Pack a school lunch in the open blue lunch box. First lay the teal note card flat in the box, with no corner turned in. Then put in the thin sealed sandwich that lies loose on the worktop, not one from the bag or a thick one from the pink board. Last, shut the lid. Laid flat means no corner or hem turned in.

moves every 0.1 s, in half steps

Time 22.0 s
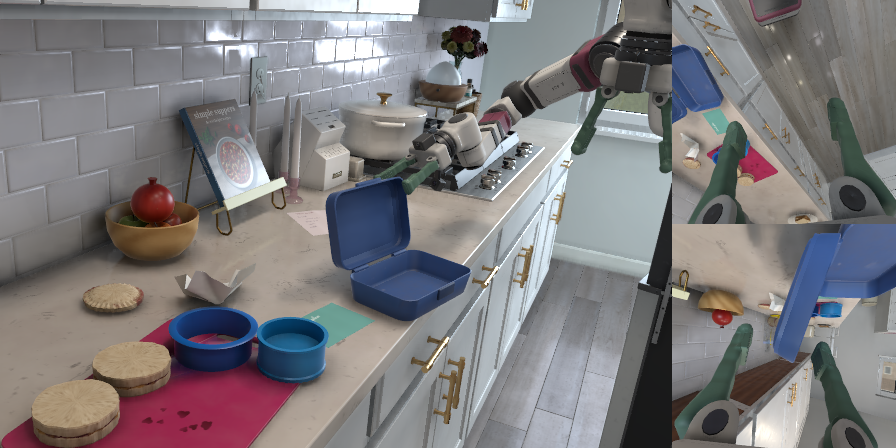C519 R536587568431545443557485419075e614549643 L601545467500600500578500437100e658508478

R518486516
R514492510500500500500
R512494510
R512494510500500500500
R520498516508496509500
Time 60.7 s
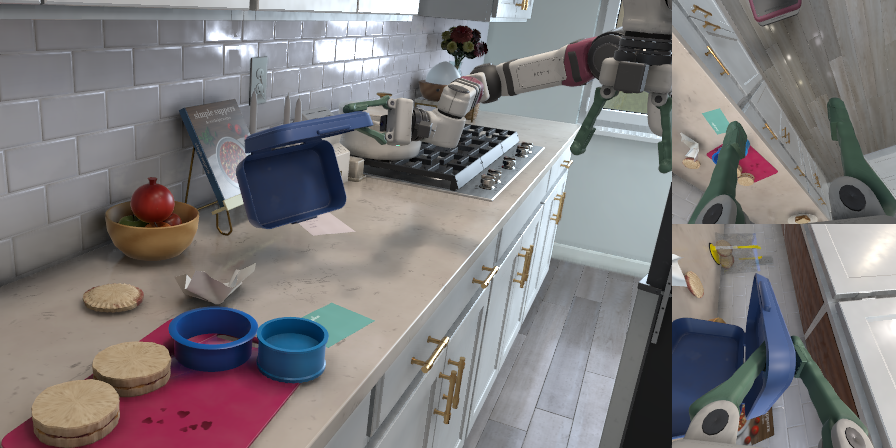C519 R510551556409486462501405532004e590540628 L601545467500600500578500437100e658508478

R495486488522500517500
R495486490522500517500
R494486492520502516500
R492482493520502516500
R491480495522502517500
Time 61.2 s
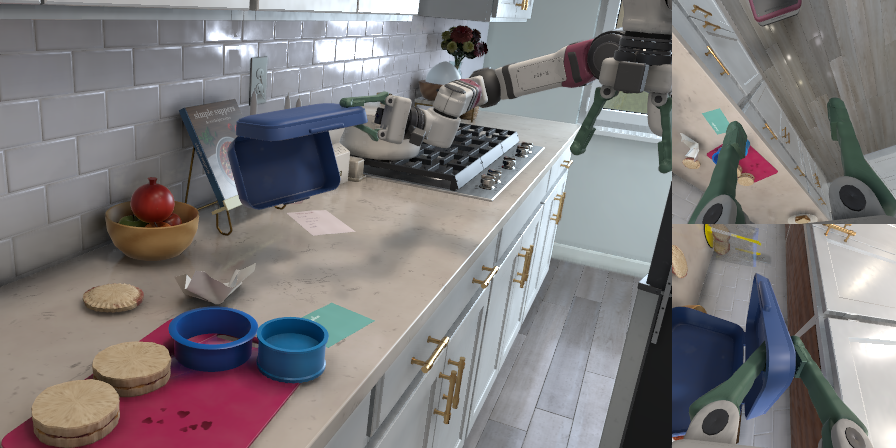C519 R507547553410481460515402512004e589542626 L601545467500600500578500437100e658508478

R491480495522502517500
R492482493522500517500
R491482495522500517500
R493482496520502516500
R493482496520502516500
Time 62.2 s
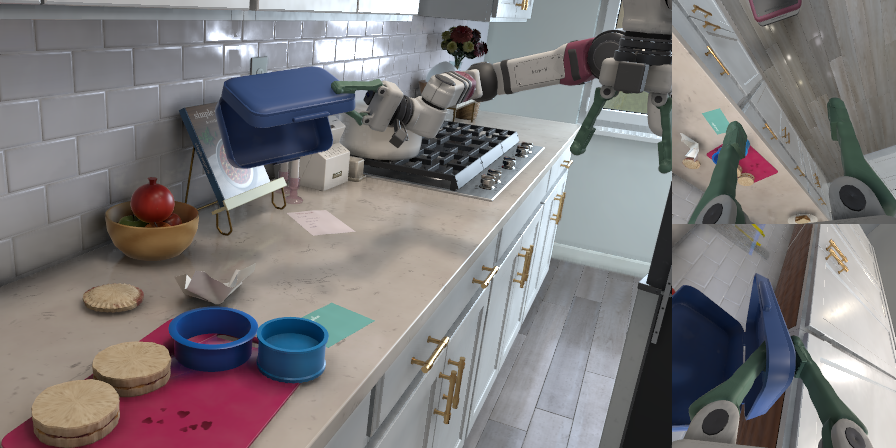C519 R503541551414477455535408480004e587538625 L601545467500600500578500437100e658508478

R502498499501500504500
hold
hold
hold
R502502501 L502506501
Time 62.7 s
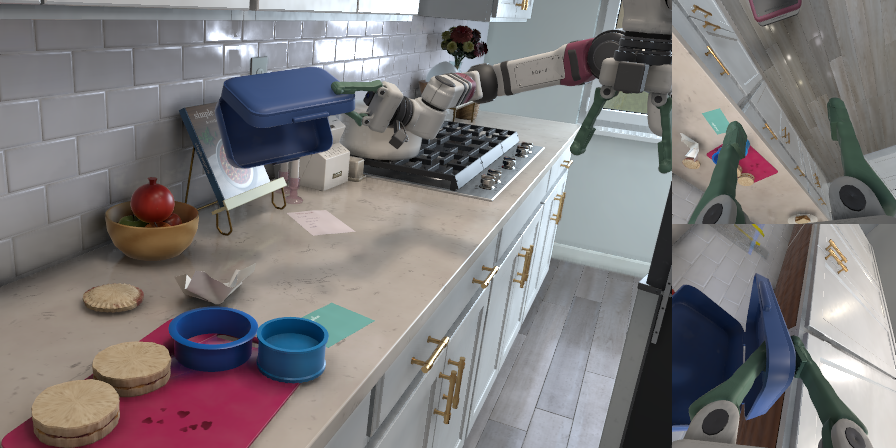C519 R503541551414476455536409480004e587539625 L601545467500600500578500437100e658508478

R502512501e500514500 L502516501e500518500
R502526501e498526501 L502528501e500530500
R502538499e498538501 L502540499e500542500
R502546499e501548498 L502548499e501550498
R502554499e503556497 L502554499e501556498
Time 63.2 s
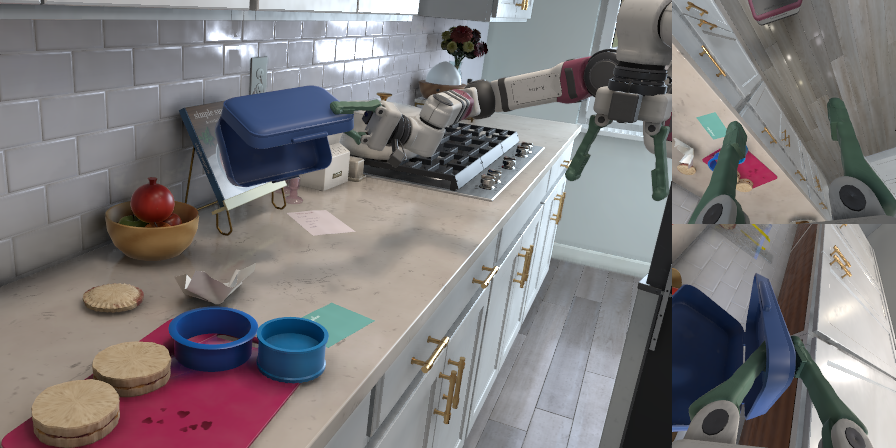C519 R503551551414476454536409480004e587548625 L601556467500600500578500437100e658517478

R502554501e503556497 L502556501e500556500
R502544501e501546498 L502548501e500548500
R502542501e500544500 L502544501e500546500
R502540499e500542500 L504542501e500544500
R502542499e500544500 L502544501e500546500
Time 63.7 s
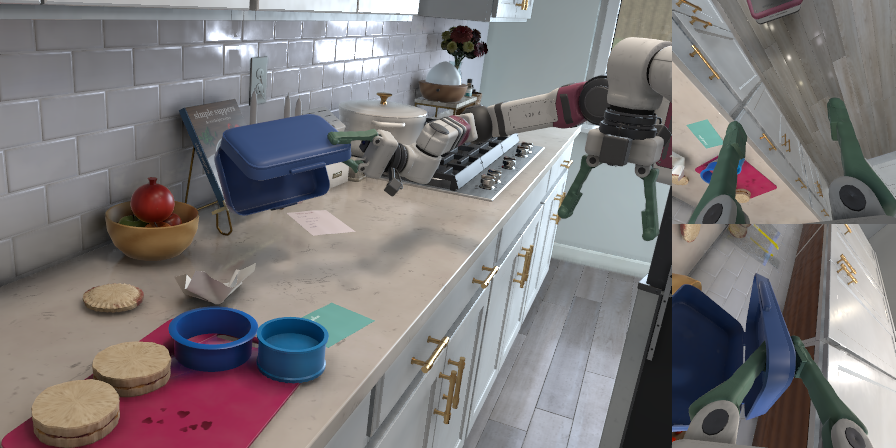C519 R503565551414476454536409480004e587562624 L601569467500600500578500437100e658531478

R502540499e500542500 L502542501e500542500
R502540501e500542500 L502542499e500542500
R502540501e500544500 L502544499e500544500
R502540501e500544500 L502542501e500544500
R502542499e500544500 L502542501e500544500
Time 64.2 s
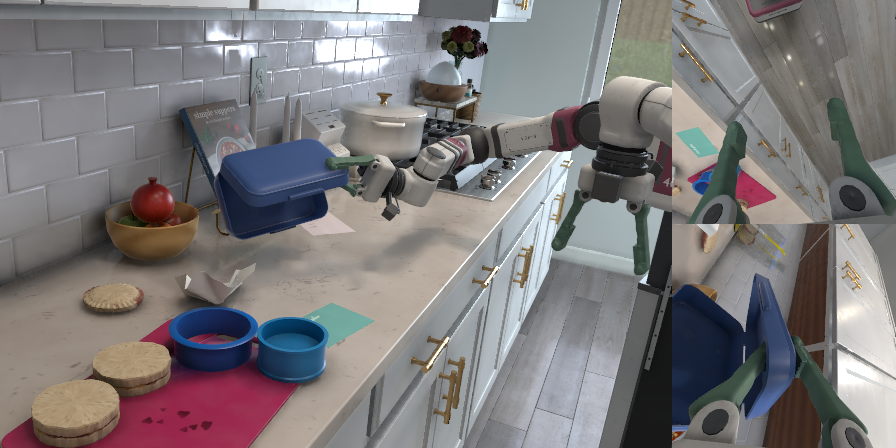C519 R503577551414476454536409480004e587574624 L601582467500600500578500437100e658543478

R502538499e498540499 L502540501e500540500
R502528499e496530501 L502532501e500532500
R502514501 L502518499
hold
hold
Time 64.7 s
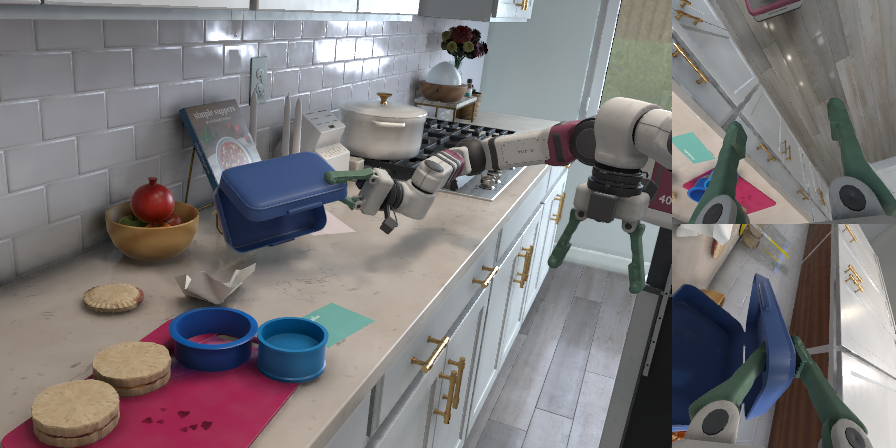C519 R503583551414476454536409481004e587581625 L601587466500600500578500437100e658550478

L504500501
hold
hold
R502506499
R502514499
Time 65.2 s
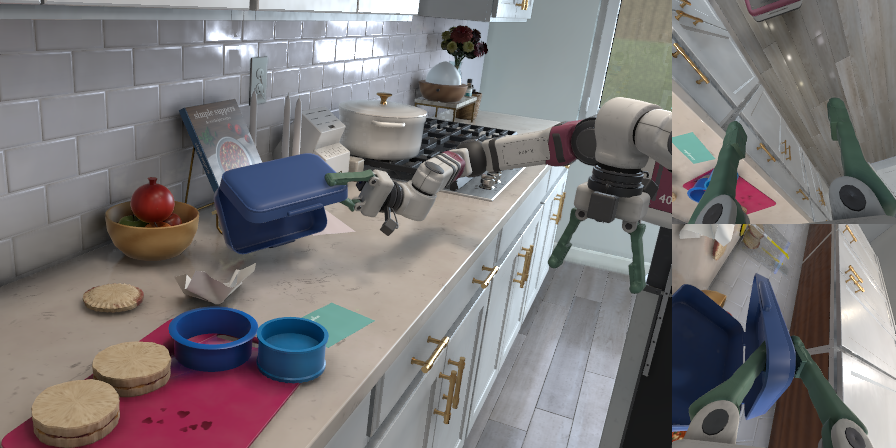C519 R503584551414476454536409480004e587582624 L601587467500600500578500437100e658550478

R502520499
R502522499
R502522499
R505520497
R512510489
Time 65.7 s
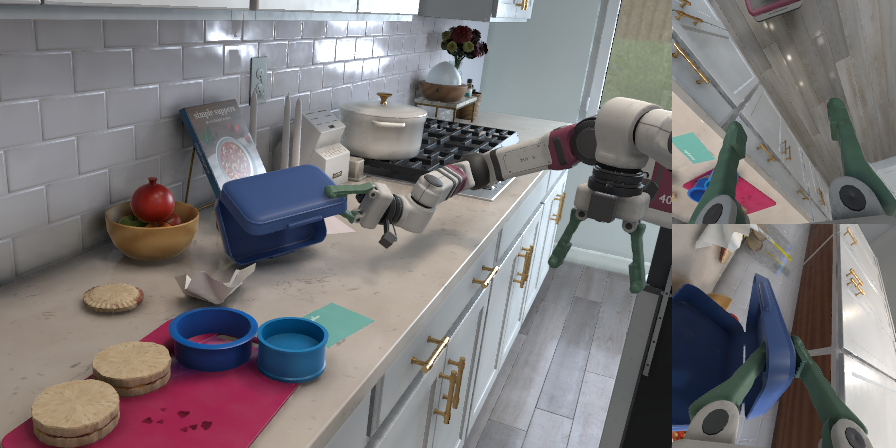C519 R503590551414475455537409480004e589589623 L601587467500600500578500437100e658550478

R517504478
R518500474
R519502472499498496500
R521500471
R521500473
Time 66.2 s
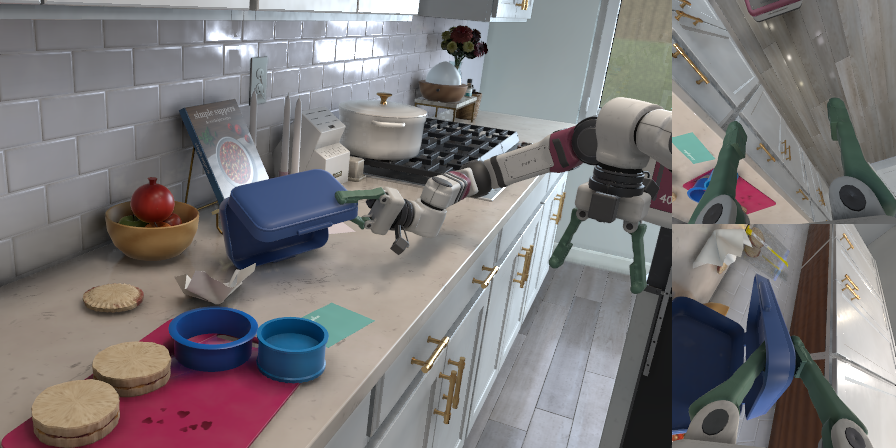C519 R509590543414476455536409480004e590593620 L601587467500600500578500437100e658550478

R518500474
R521502473
R521502471
R521502471
R521504473
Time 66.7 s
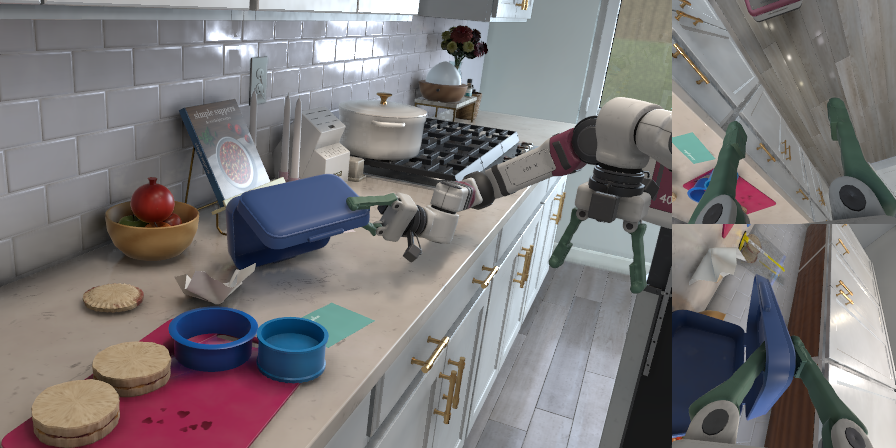C519 R513590536414475455537409480004e591599615 L601587467500600500578500437100e658550478

R518504474
R515504477
R514504481
hold
hold
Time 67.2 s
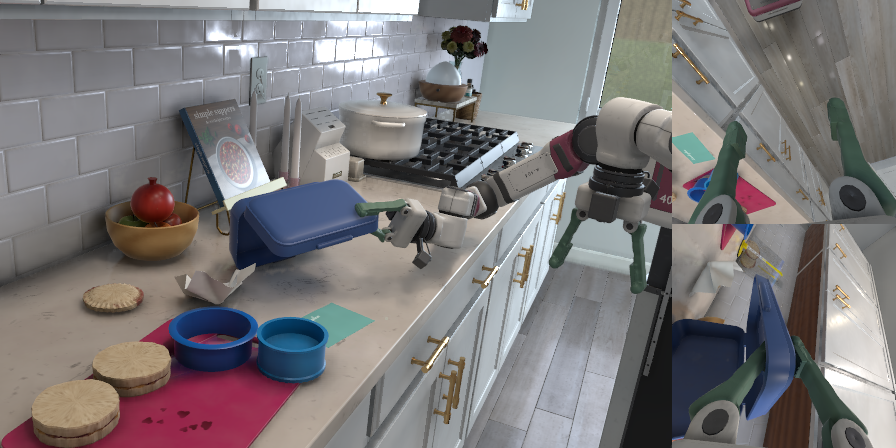C519 R517591531414476455536409481004e592603611 L601587467500600500578500437100e658550478

R500500500
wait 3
R498502499
hold
R498502499
hold
hold
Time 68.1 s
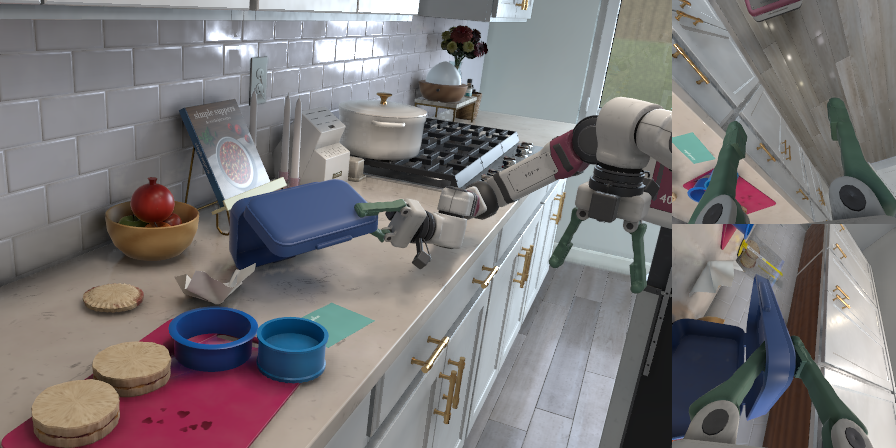C519 R517591531414476455536409480004e592603611 L602587467500600500578500437100e658550478

R504504493499500498500
R511504484
R514506479498500499500
R518508476
R514510475
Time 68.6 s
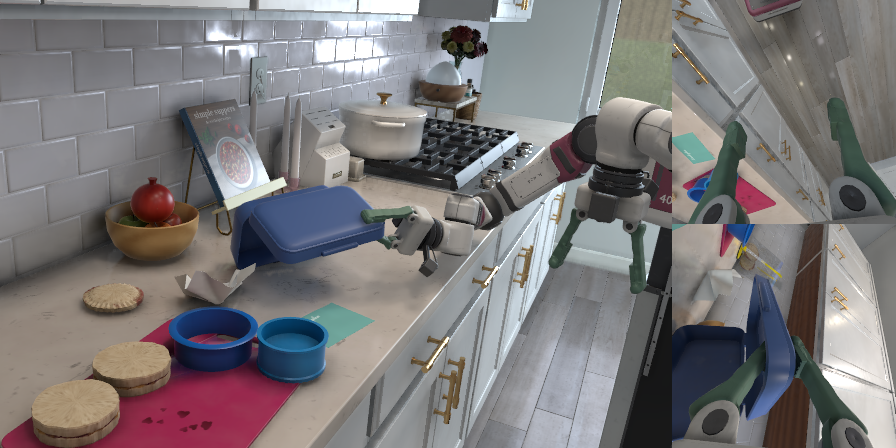C519 R520593526414475456536409481004e595608607 L601587467500600500578500437100e658550478

R505510475499498502500
R490508472
R471506471
R459504471
R455502474
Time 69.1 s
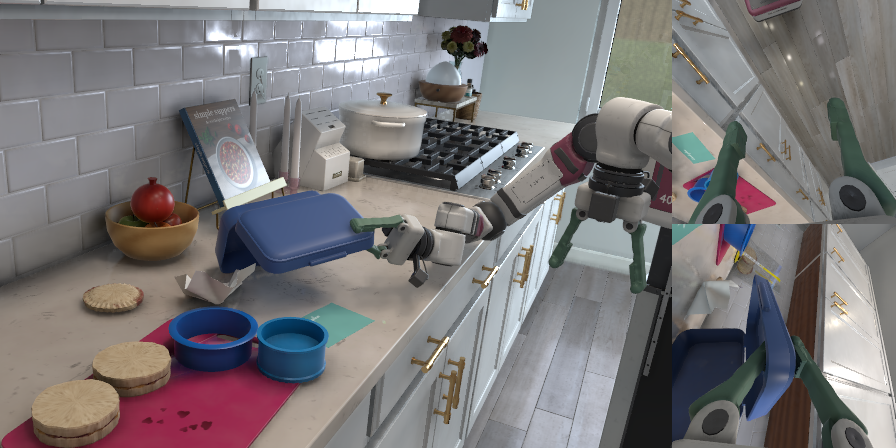C519 R514595519415474455538409482004e594611597 L601587467500600500578500437100e658550478

R455502474500500500500
R455502474
R455502474498500499500
R457502477
R459502477499498502500
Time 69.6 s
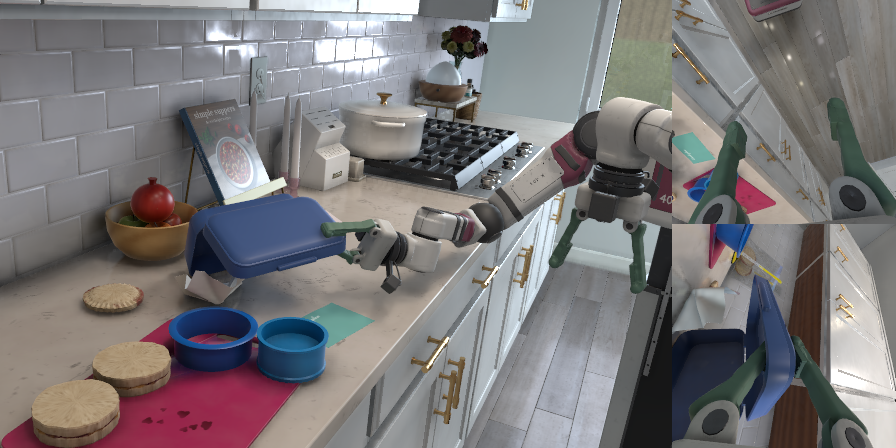C519 R501595512415472455539409483004e589608585 L601587467500600500578500437100e658550478

R460502480
R460500482
R461500482500500500500
R463502483498498499500
R465502483
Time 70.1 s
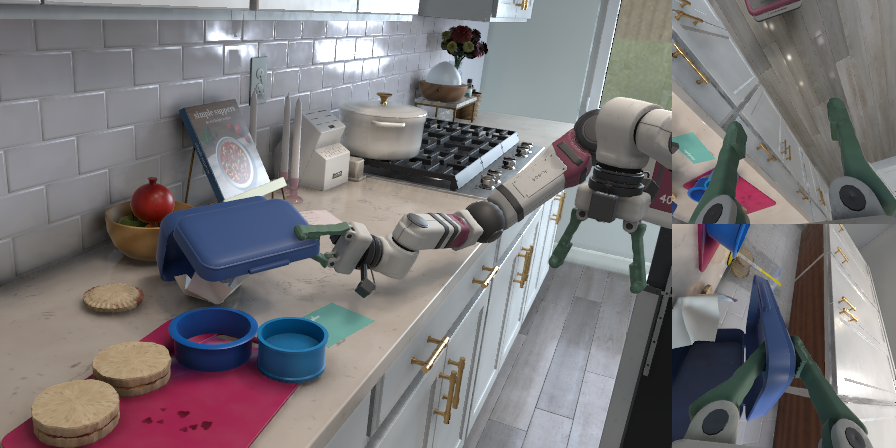C519 R491595507416471453540410484004e586604573 L601587467500600500578500437100e658550478

R470502487500500500500
R478502489
R486502492
R492500493
hold
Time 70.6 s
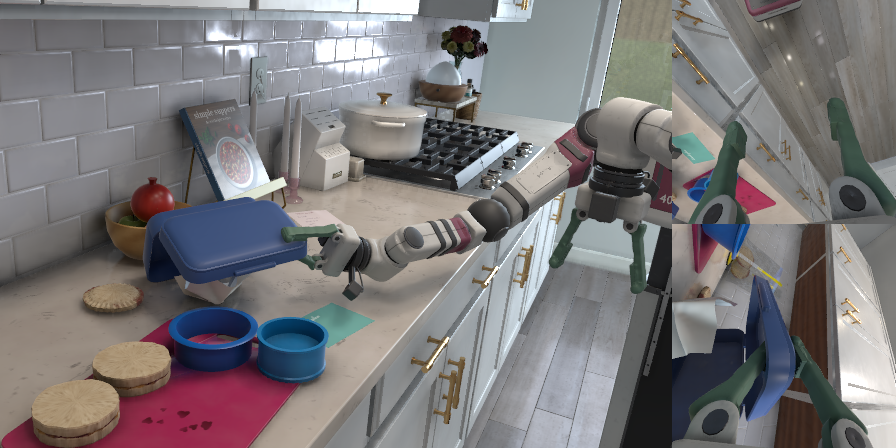C519 R486595505416471454540410484004e585599562 L601587467500600500578500437100e658550478

hold
hold
hold
hold
Re495506509 L500504500e500504500
Re493512517 L500512500e500512500
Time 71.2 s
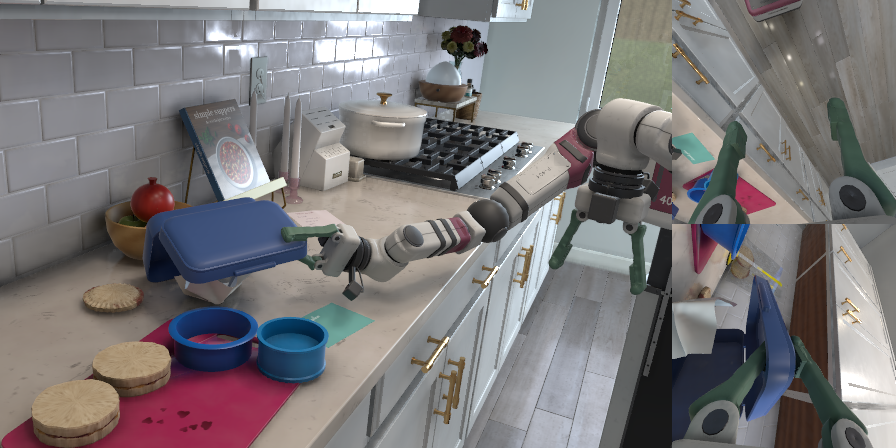C519 R486595505416471454540410484004e585600562 L601588467500600500578500437100e658551478

R498500501500498500500e490518520 L500518500e500518500
R498498501e487518523 L500524500e500524500
Re486520525 L500530500e500530500
Re484522525 L498536499e500536500
Re484524525 L498538501e500538500
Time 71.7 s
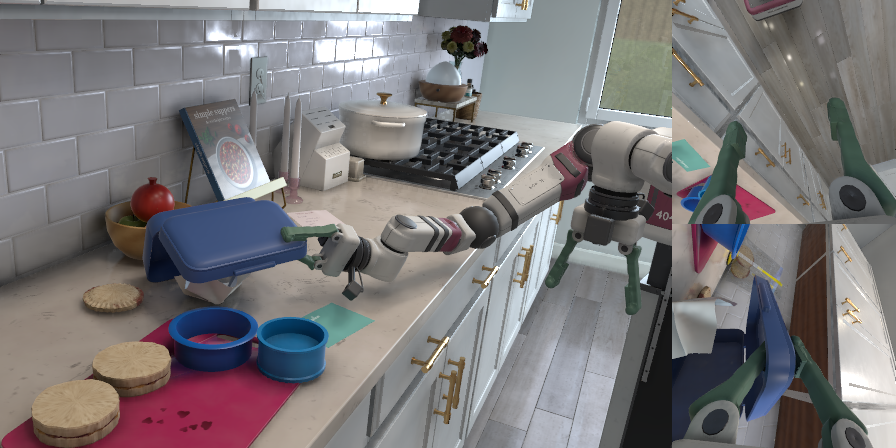C519 R486595505416471454540410484004e582605568 L601597466500600500578500437100e658558478

Re483524522 L499538502e500538500
Re484522518 L500536500e500538500
Re488518513 L500534500e500534500
R500500500e489516509 L500530500e500530500
Re491514508 L500526500e500526500
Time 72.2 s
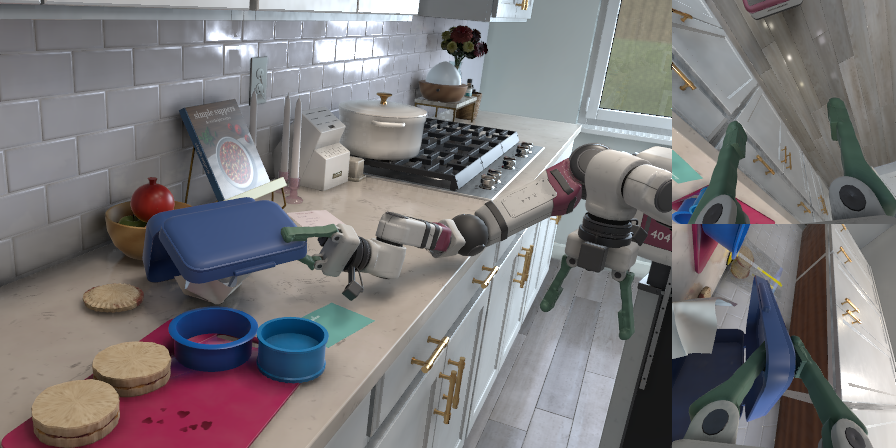C519 R486596505416471454540410484004e578611572 L601606467500600500578500437100e658568478

Re494510505 L500518500e500518500
R498500499 L500510500
hold
hold
hold
R493502496501498498500
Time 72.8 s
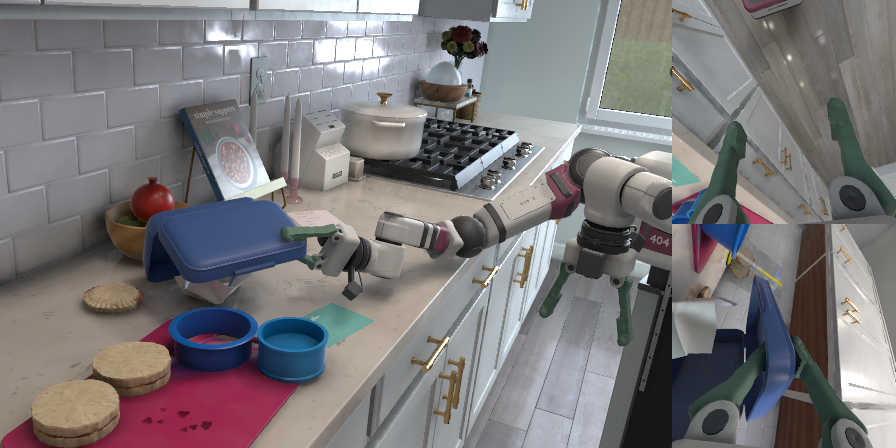C519 R486596505416471454540410484004e578613573 L601608467500600500578500437100e658571478

R487502494499496498500
R481500492
R478500489499498498500
R479500487
R481500488499498498500
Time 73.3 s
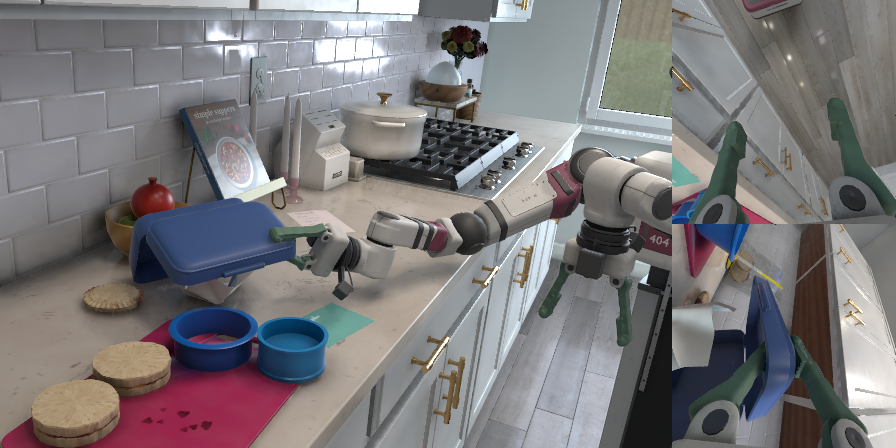C519 R482595503417471452540409486004e577609567 L601608467500600500578500437100e658571478

R482500490
R485500494501498498500
R491500495
hold
R498500499
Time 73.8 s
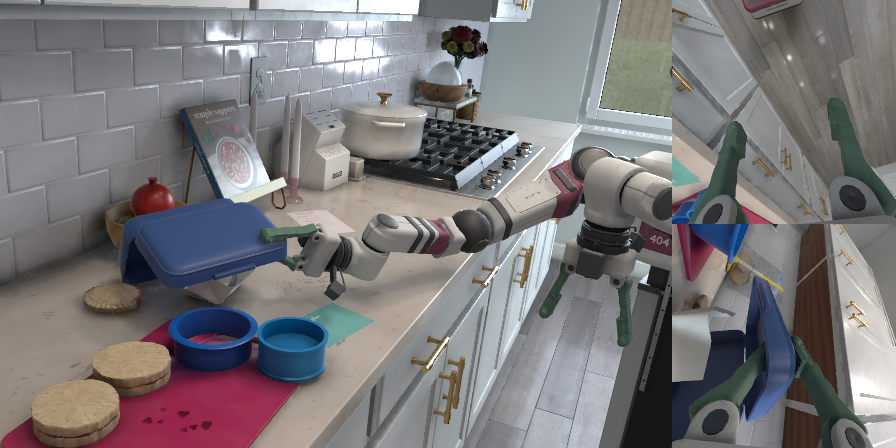C519 R478595501417472451539409487004e577605561 L601608467500600500578500437100e658571478

hold
hold
hold
Re497504503 L500506500e500506500
Re493508510 L500514500e500514500
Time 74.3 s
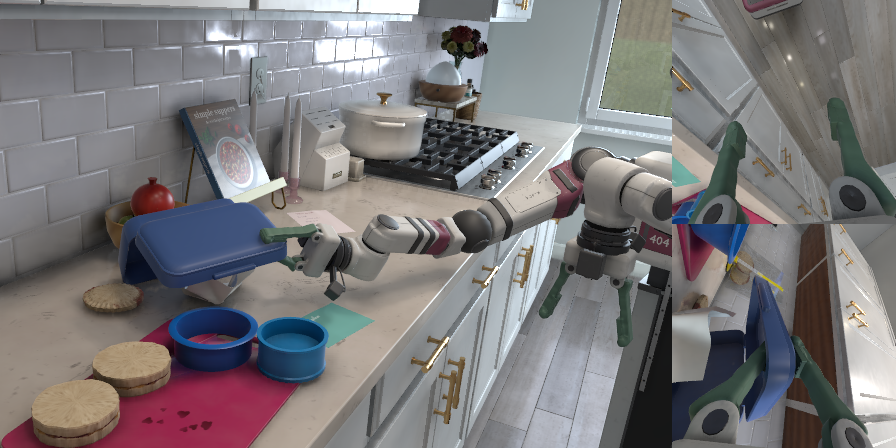C519 R478595501417472451539409487004e577606561 L601608467500600500578500437100e658571478

R498498499e490512514 L500522500e500522500
Re488512513 L500526500e500528500
Re488514513 L500532500e500532500
R500500500e490516514 L500534500e500534500
Re491516510 L500532500e500532500
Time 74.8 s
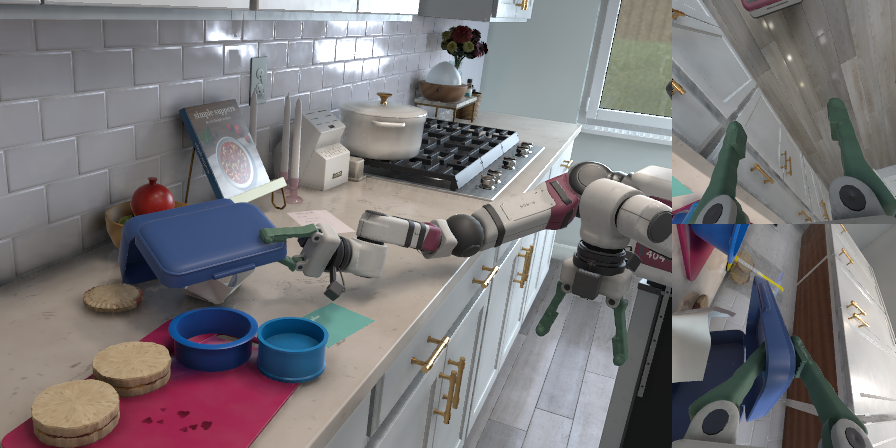C519 R478595501417472452539409486004e574610565 L601616467500600500578500437100e658579478

Re492512506 L500528500e500528500
Re494510505 L500524500e500522500
R500500500 L500516500
hold
hold
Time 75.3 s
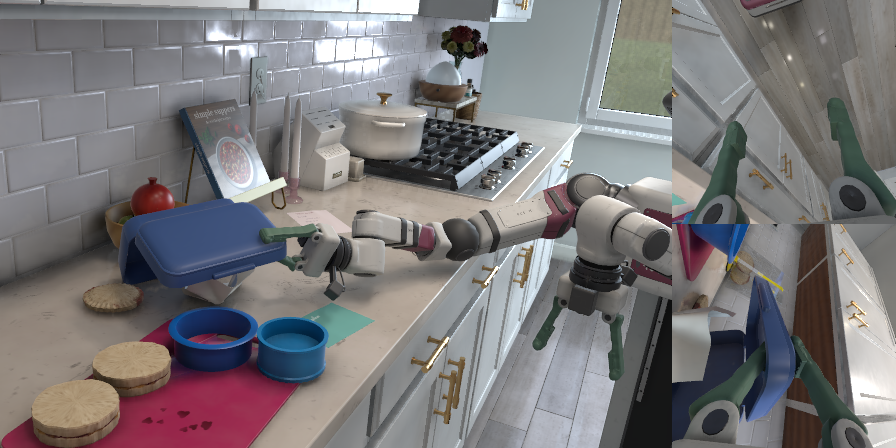C519 R478595501417472451539409486004e572612566 L601622467500600500578500437100e658585478

hold
R500502500
hold
hold
R496500499
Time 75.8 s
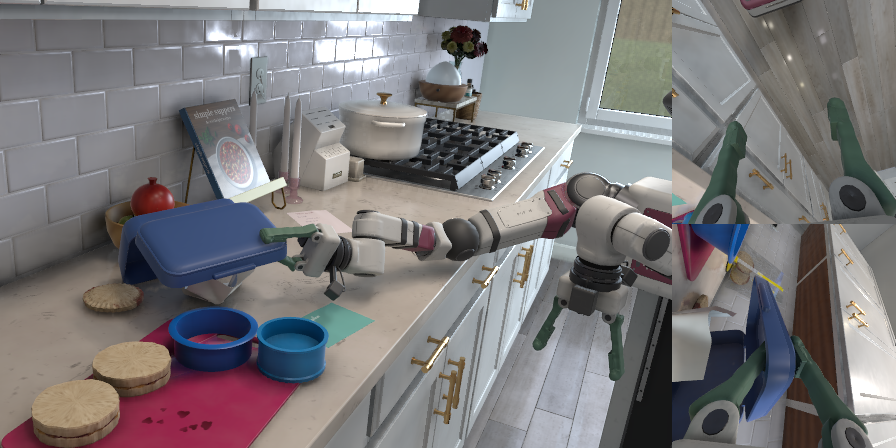C519 R478595501417472451539409486004e572612566 L601622467500600500578500437100e658585478

R492500498
R489502495498498499500
R487502494
R485500495498500499500
R487500496 L500500500
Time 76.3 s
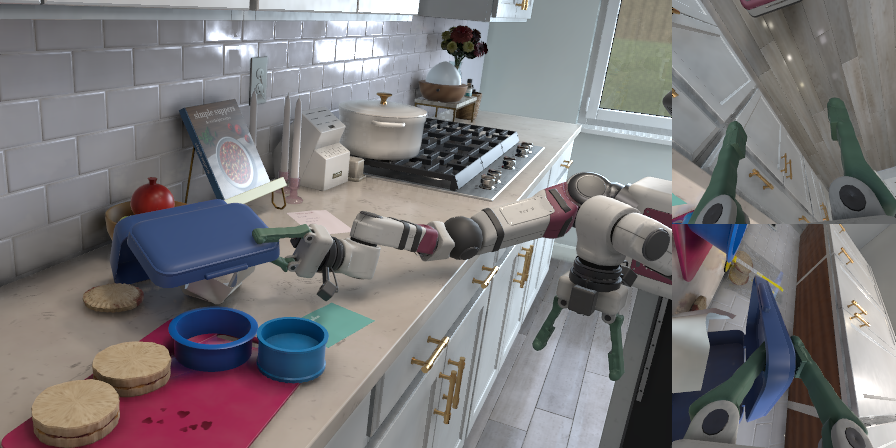C519 R475596500418471451539409488004e573609561 L601622467500600500578500437100e658585478

R491500495
R495500496
R496500499
hold
hold
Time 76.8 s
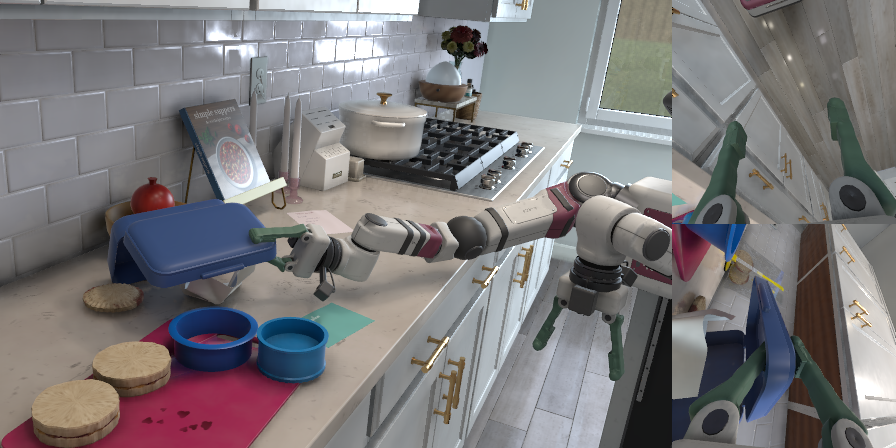C519 R474595500417471451539409488004e574608557 L601622467500600500578500437100e658585478

hold
hold
R498500499e503502488
Re502502492 L500504500
Re498500501 L500510500e500510500
Re491502510 L500516500e500516500
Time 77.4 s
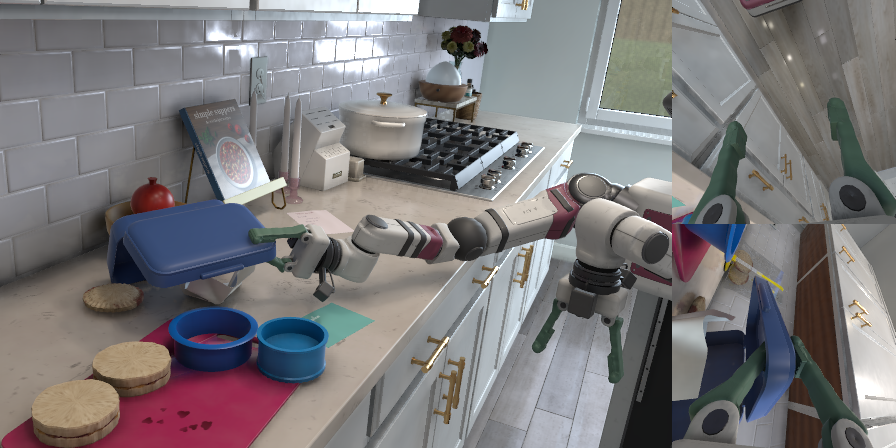C519 R474595499417471451539409488004e574608557 L601623467500600500578500437100e658586478

Re492506512 L500520500e500522500
Re490506512 L500524500e500526500
Re491504508 L500526500e500526500
Re493502504 L500524500e500526500
R498500499e496500501 L500522500e500522500
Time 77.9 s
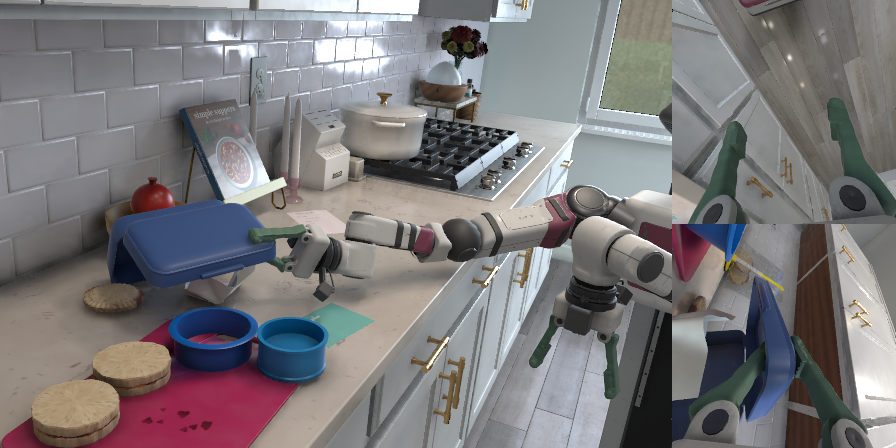C519 R474595500417471451539409488004e572610560 L601630467500600500578500437100e658592478

Re496500501 L500520500e500520500
Re496498499 L500514500e500514500
L500506500
Re499496498 Le500502500
hold
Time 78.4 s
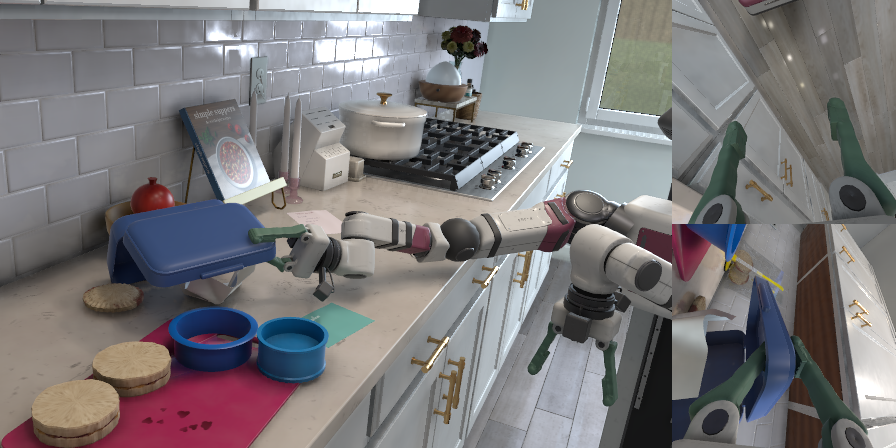C519 R474595500418471451539409488004e571610560 L601632467500600500578500437100e658595478

hold
R498500499500498500500
R496504499498494499500
R496506501498492499500e500498492
R494506500500490500500e503506490
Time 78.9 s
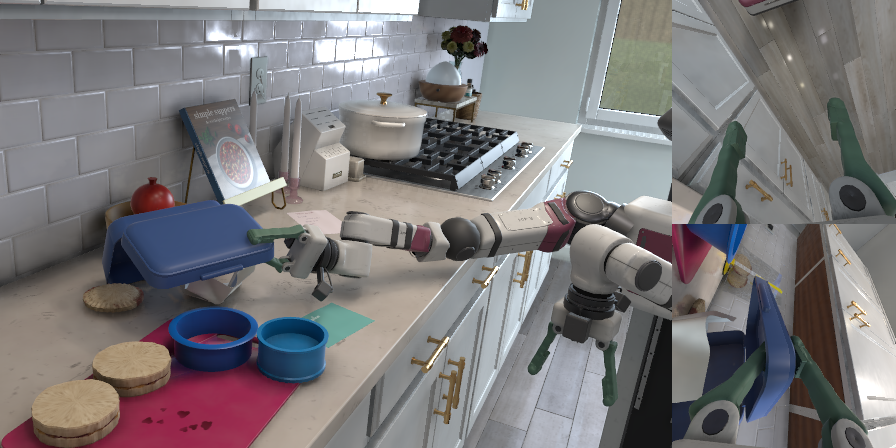C519 R473596500420471448540409490004e571609560 L601632467500600500578500437100e658595478

R496502499501490498500e503506488
R499496498499490496500 L500500500
R502496499499490496500
R504498499501488498500
R504498499501488498500e498502506
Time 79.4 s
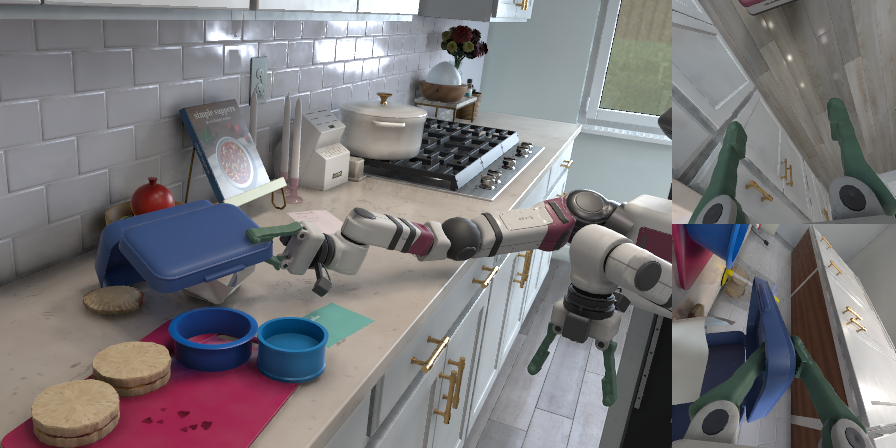C519 R473596500425473440539408493004e571609559 L601632467500600500578500437100e658595478

R504498499501488496500
R507498496503488497500
R507498496503488497500
R509498498502490499500
R506498500501494498500
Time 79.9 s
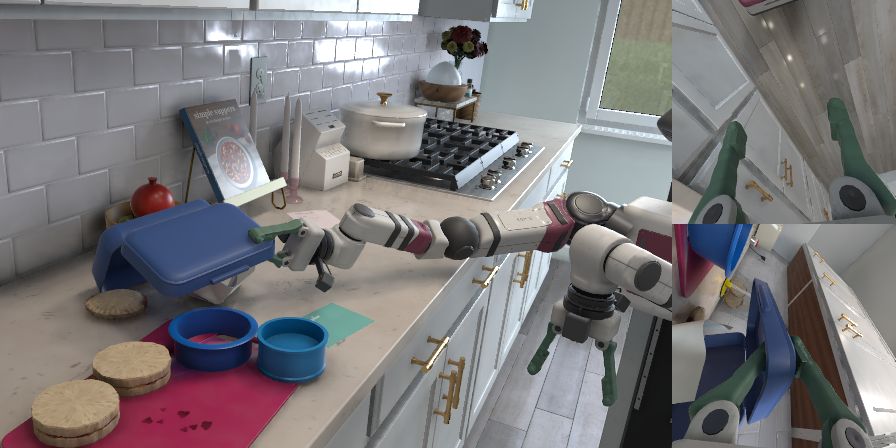C519 R474595500430475434539408494004e571609560 L601632467500600500578500437100e658595478

hold
hold
hold
hold
R502498501501496496500
R504492501e502512501
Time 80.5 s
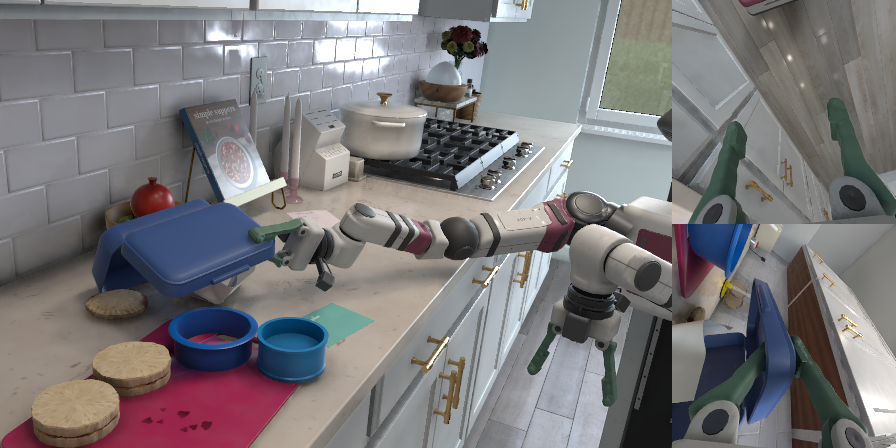C519 R474595500430476433538408494004e571609561 L601632467500600500578500437100e658595478

R504490501500496494500e504518501
R504488501500498494500e502514501
R506488502502498494500
R505488504501498496500
R503490503499498496500
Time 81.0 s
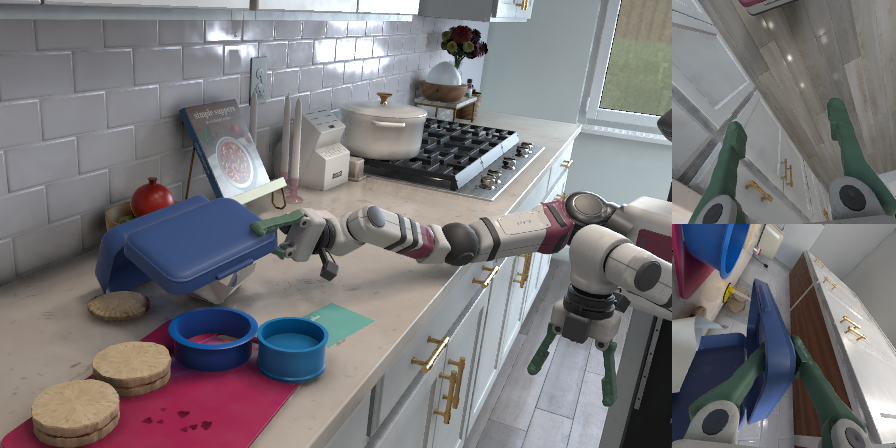C519 R475593500430480431534406493004e571613561 L601632466500600500578500437100e658595478

R501490502501500496500
R502498501500500500500
R502506499499500504500
R501510496499498504500
R502512494499498504500
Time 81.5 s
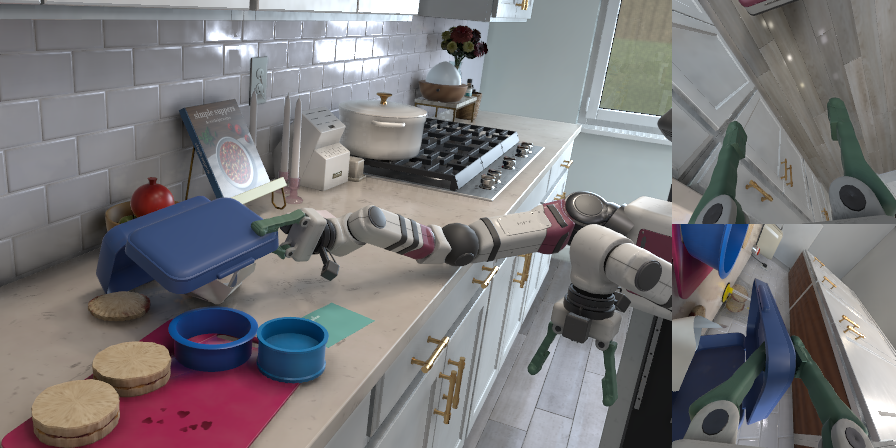C519 R475593500431479431534406494004e571613561 L601632467500600500578500437100e658595478

R502512494499498504500
R502514492499498504500
R502514492499498504500e497478503
Re494474498
R500500500501496498500
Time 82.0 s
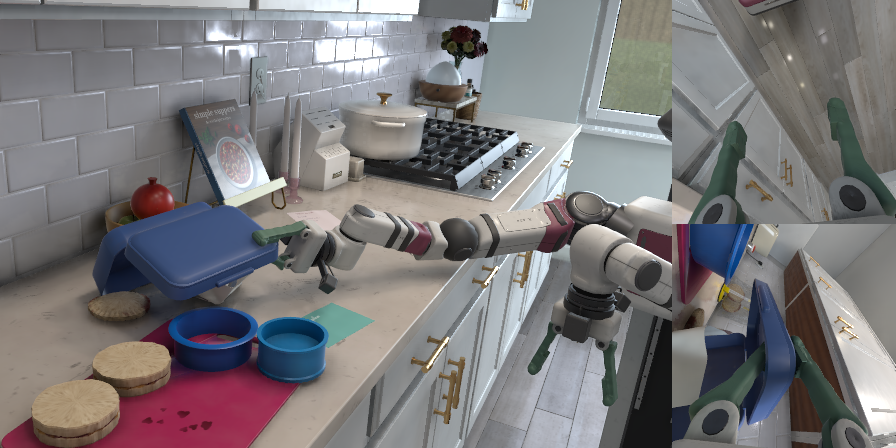C519 R476596499432474431539408495004e571610562 L601632467500600500578500437100e658595478

R501494502501496496500e501508502
R501490504502496494500e501518504
R503488505e501514502
R502486507499498496500
R502486507500498494500
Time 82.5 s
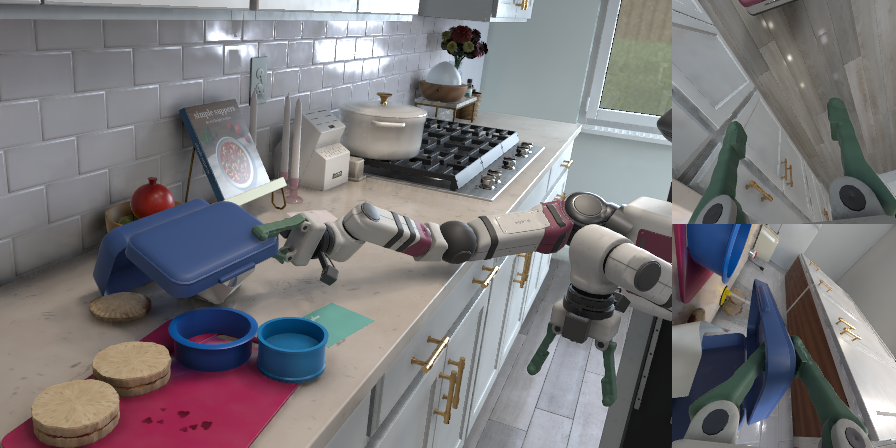C519 R476594500433478429536407496004e571612563 L601632466500600500578500437100e658595478

R502488507502498494500
R503490505
R502496501
R502502494501502502500
R500506492501502504500
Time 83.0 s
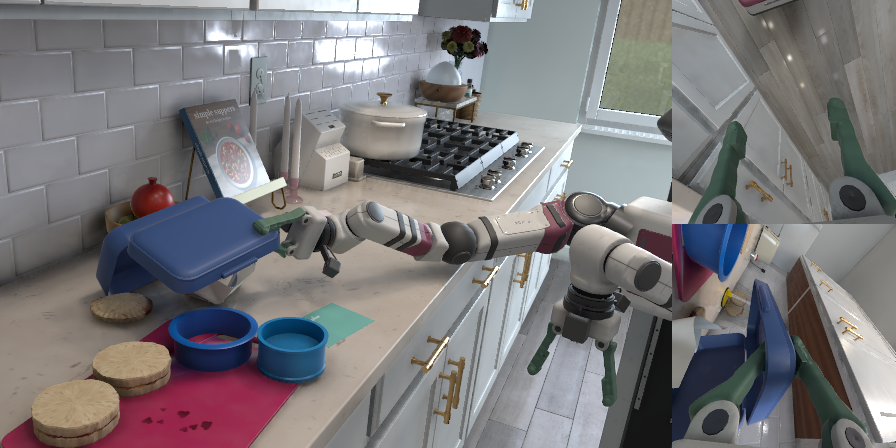C519 R476593500433480429534406495004e571613563 L601632467500600500578500437100e658595478

R501508490499500504500
R501508490
R503506490499498502500
R503506490499500504500
R503506490
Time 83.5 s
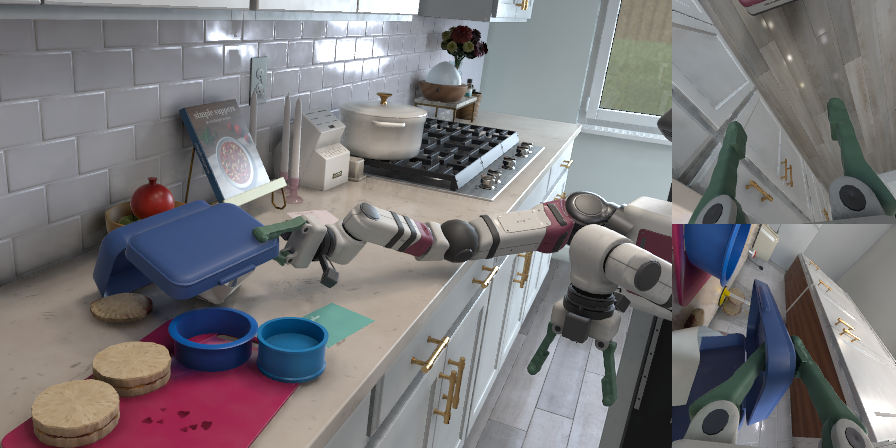C519 R476595498433477429537407495004e571611561 L601632467500600500578500437100e658595478

R505508491501498502500
R504506493499498502500e498484499
R504502495499498502500e499484498
R501498498500498500500e499490502
Re501496502
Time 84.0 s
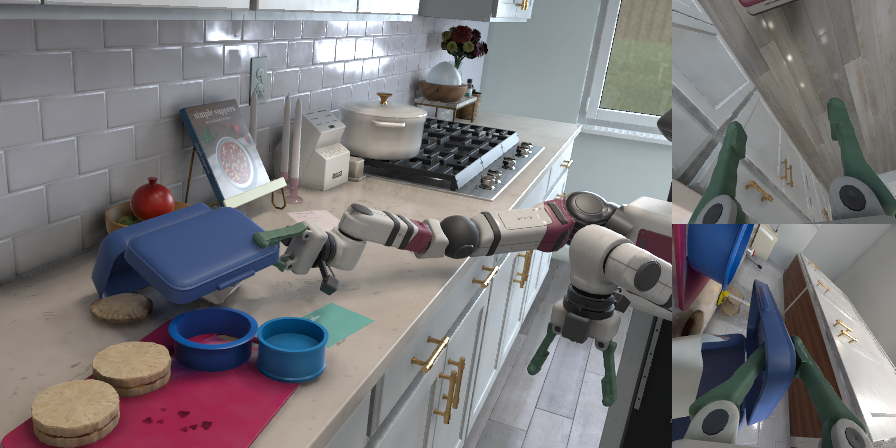C519 R477596496433475430539408495004e571608560 L601633467500600500578500437100e658595478

hold
hold
R504498501501496498500e500512506
R505494504503494497500e501522511
R507490504502494494500
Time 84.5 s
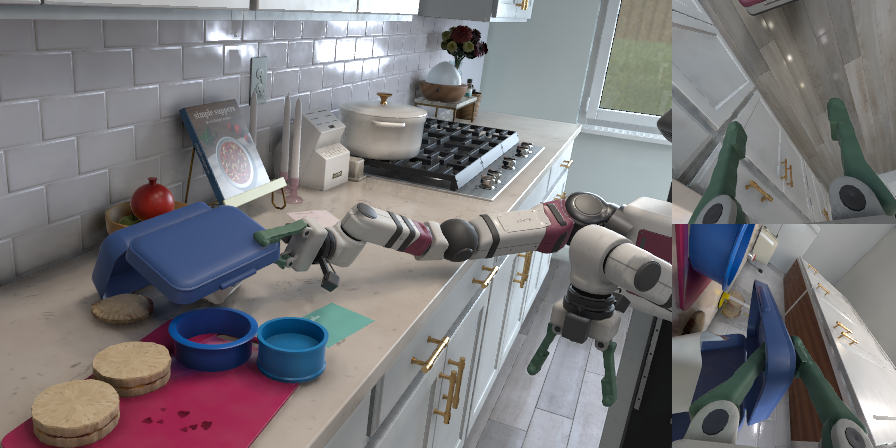C519 R477595497435477428537407495004e571611561 L601633467500600500578500437100e658595478

R509488505502494494500
R509490505502494494500
R507490506501494496500
R504498499
R502502492499500502500
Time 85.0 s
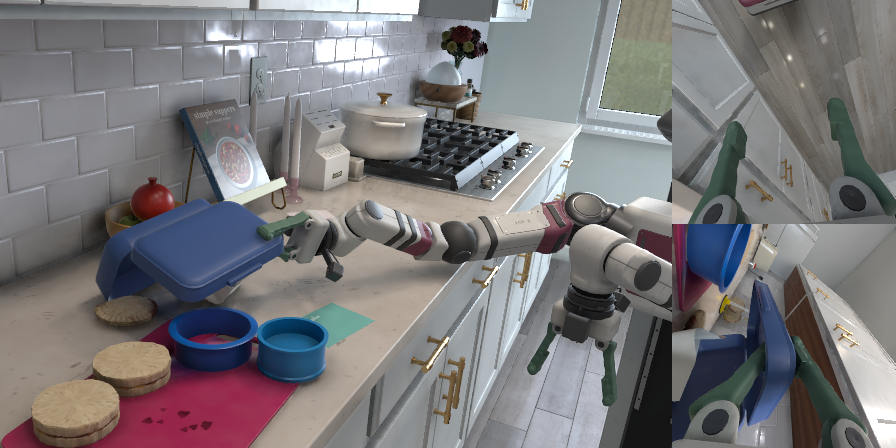C519 R478594498437480425535406495004e571613563 L601632467500600500578500437100e658595478

R501506488499502502500
R501508488499502502500
R501508490499502504500
R500508492
R501508490499500502500
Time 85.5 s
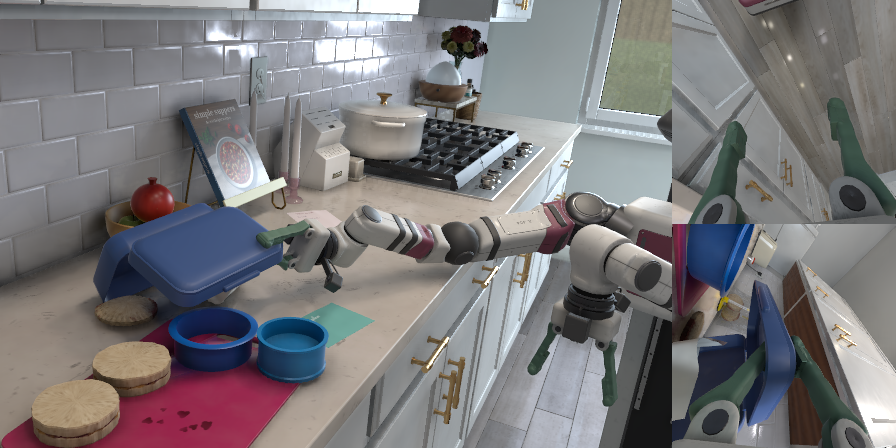C519 R478596495435477427538408495004e571612561 L601632467500600500578500437100e658595478

R503508488499500502500
R503508488499500502500e500484494
R503506490e500480494
R501500498e499492502
R503496505501494498500e500506508
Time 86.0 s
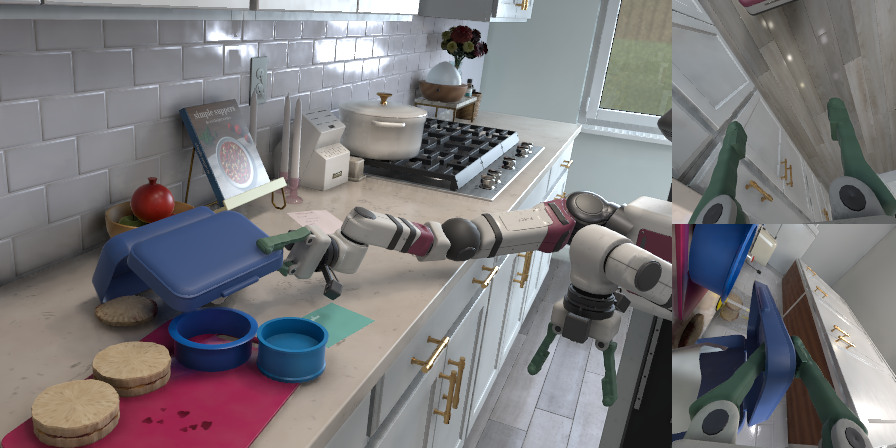C519 R479597493435476428540408495004e571609559 L601633467500600500578500437100e658595478

R504492507501494496500e499516510
R504490507501494496500
R503488509499496496500
R503490509499496496500
R503490509
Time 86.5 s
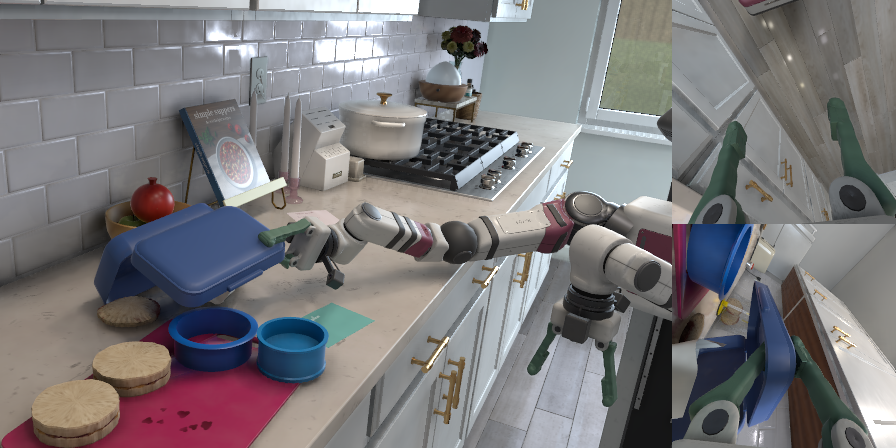C519 R479595496438479425536407497004e571612562 L601633467500600500578500437100e658595478

R502492507501498498500
R502496501
R502500494
R503502490501502502500
R503504490
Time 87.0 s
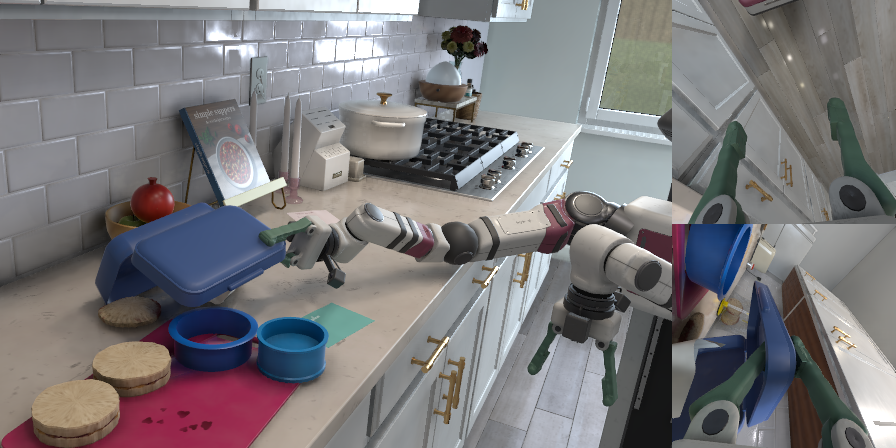C519 R480595495437479425537407496004e571612562 L601632467500600500578500437100e658595478

R501504490499500502500
R501504490499500502500
R503504488499500502500
R505504489499500502500
R505504489499500502500
